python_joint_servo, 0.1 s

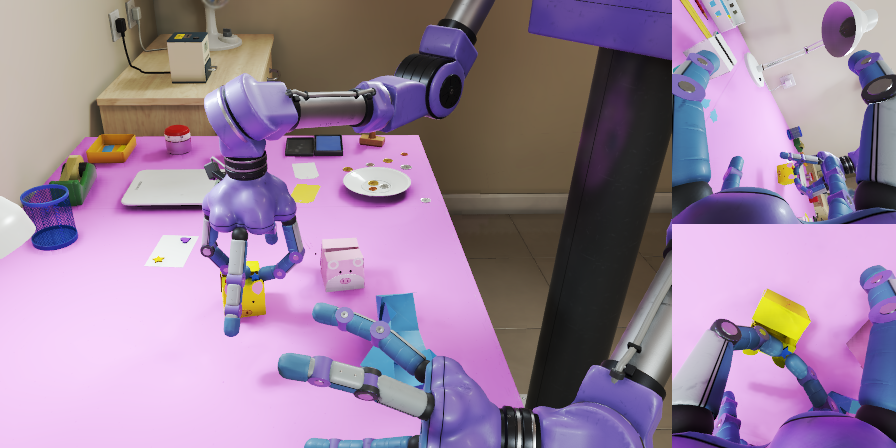R joints 36 -3 65 43 -127 -85, 681 -233 812, -1 0 -100, -65 76 0, 12, tips 0 -16 162, 121 0 174, 0 16 162, -132 0 169. L joints 57 4 1 -88 73 -123, 853 106 900, 62 -78 0, 32 26 91, 195, tips 0 110 179, 110 0 179, 0 -110 179, -110 0 179. Camera 1132 450 1359, -59 -65 -49, -74 67 0
right.servo_j([0.629, -0.044, 1.134, 0.747, -2.209, -1.477])
right.gripper.move(0.012)
right.move_thumb(0.000, -0.016, 0.162)
right.move_index(0.121, 0.000, 0.174)
right.move_middle(0.000, 0.016, 0.162)
right.move_ring(-0.132, 0.000, 0.169)
left.servo_j([0.986, 0.073, 0.020, -1.534, 1.277, -2.151])
left.gripper.move(0.195)
left.move_thumb(0.000, 0.110, 0.179)
left.move_index(0.110, 0.000, 0.179)
left.move_middle(0.000, -0.110, 0.179)
left.move_ring(-0.110, 0.000, 0.179)

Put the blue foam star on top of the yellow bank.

right.servo_j([0.627, -0.043, 1.131, 0.740, -2.198, -1.484])
right.gripper.move(0.000)
right.move_thumb(0.000, -0.014, 0.160)
right.move_middle(0.000, 0.012, 0.159)
